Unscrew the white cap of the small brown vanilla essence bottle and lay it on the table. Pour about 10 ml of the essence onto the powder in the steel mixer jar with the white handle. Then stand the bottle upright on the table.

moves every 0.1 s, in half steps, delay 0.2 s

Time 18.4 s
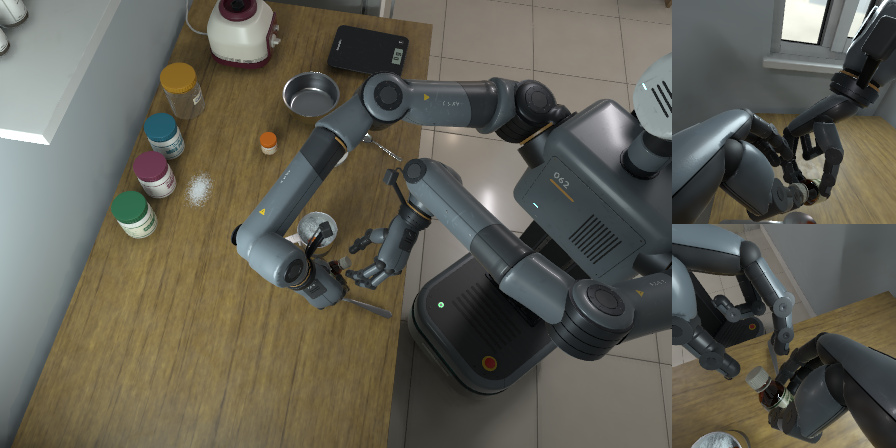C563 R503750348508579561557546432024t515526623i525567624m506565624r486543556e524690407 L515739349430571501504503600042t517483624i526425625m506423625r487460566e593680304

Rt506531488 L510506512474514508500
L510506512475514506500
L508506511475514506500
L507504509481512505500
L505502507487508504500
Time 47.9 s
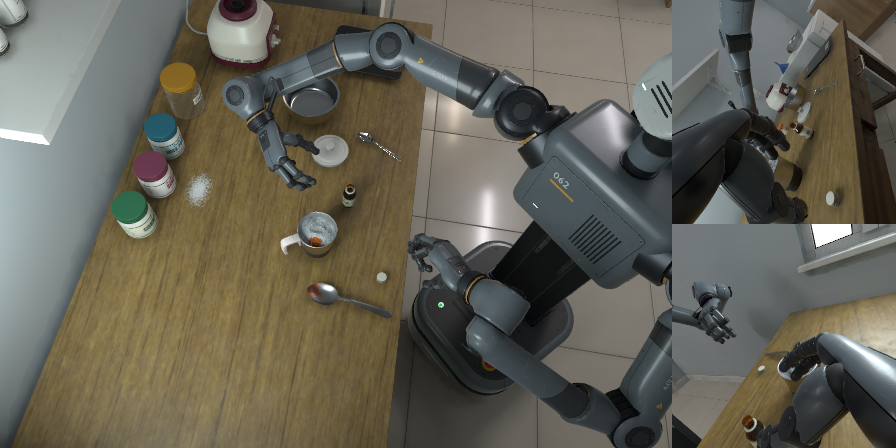C563 R492754414581557487486497401070t517503623i527590625m506590624r487540567e535704454 L551757354453587516530533411059t516491623i527415625m506415624r487460566e643759278

hold
hold
hold
hold
hold
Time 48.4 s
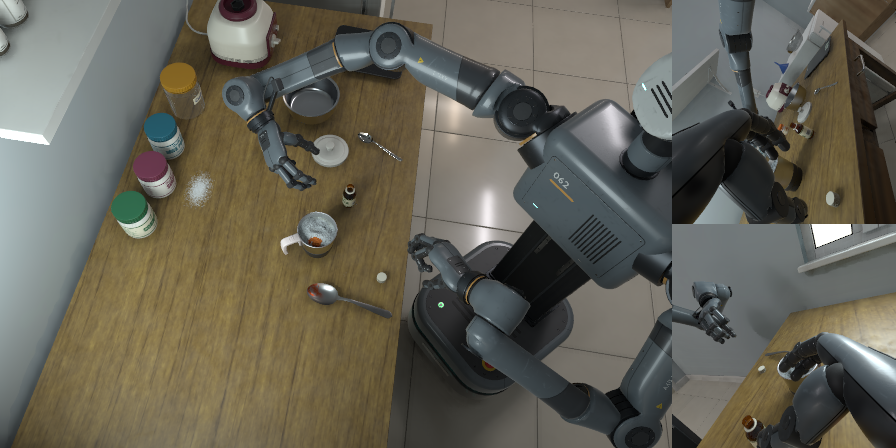C563 R492754414581557487486497401070t517503623i527590625m506590624r487540567e535704454 L551757354453587516530533411059t516491623i527415625m506415624r487460566e643759278

done
